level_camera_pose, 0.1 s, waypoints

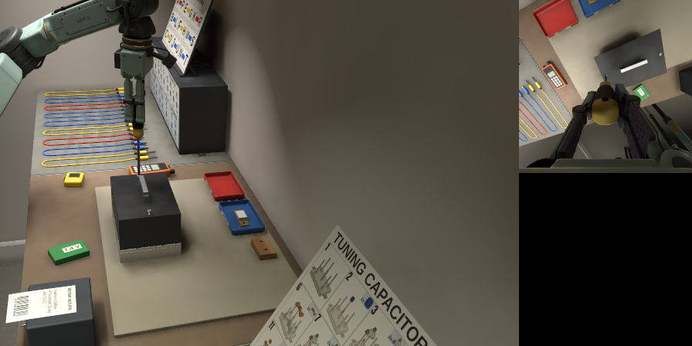R -247 460 1182, -3 100 1, -7 1 -100, 31. Base. Camera 750, 3 45 89, 100 -7 0
R438615545497600501493501400031 B500500500

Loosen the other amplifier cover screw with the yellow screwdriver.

R438615545497600499562501422022
